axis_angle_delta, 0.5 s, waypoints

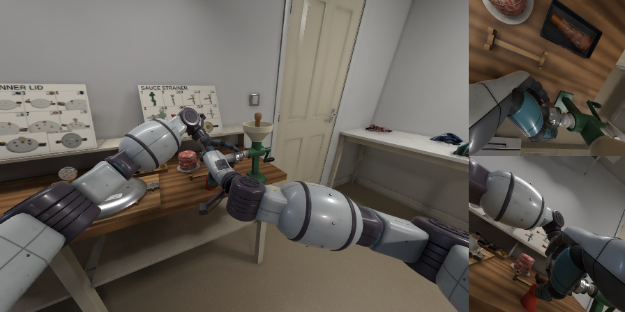R 793 59 985, 74 29 -61, 56 23 79, 76, tips 21 10 153, 30 106 155, 5 106 155. L 922 -42 982, -15 -95 -27, -17 -25 95, 56, tips 22 -18 154, 30 -95 155, 6 -95 155. Base. Head -4 23. Camera 270 -6 1266, 92 -6 -39, -7 -100 0

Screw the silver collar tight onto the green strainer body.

right gripper: 7.6; thumb: 0.0 0.0 0.0; index: 0.0 0.0 0.0; middle: 0.0 0.0 0.0
left gripper: 3.9; thumb: 0.0 -0.9 -0.1; index: 0.0 0.7 -0.1; middle: 0.0 0.4 -0.1
base: 0.0 0.0 0.0
